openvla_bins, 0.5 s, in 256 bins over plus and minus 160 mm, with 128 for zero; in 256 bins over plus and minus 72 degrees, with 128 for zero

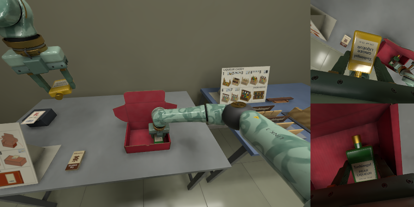R 17 200 641, -3 66 75, 100 -5 8, 58. L -328 -57 359, -7 67 74, 90 -27 33, 58. Base. Camera 602, 0 -76 -65

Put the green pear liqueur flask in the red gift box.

128 135 134 128 128 128 168 128 128 128 128 128 128 110 128 128 128
